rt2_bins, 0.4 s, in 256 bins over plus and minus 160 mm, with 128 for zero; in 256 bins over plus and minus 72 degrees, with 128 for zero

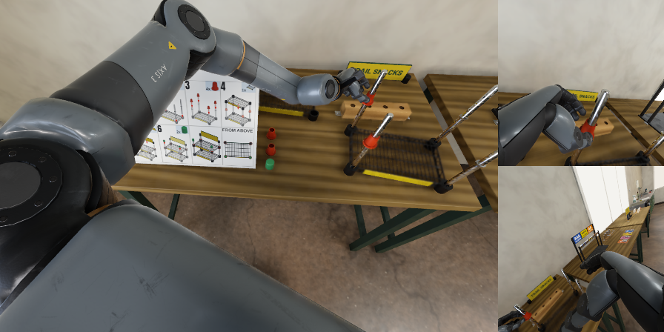R 467 -345 410, 59 61 -53, 72 -69 0, 96, tips 17 -13 122, 29 106 123, 6 107 125, -13 40 67. L 760 -17 182, 36 -75 -56, -92 -37 -9, 33, tips 17 -22 123, 26 -71 125, 6 -71 124, -13 -40 66. Base. Camera 111 32 642, 47 25 -85, 47 -88 0

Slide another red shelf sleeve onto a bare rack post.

0 128 128 128 128 128 128 0 128 128 128 128 128 128 128 128 128 128 128 128 114 158 174 128 128 128 168 128 128 128 128 128 128 128 128 128 128 128 128 128 128 128
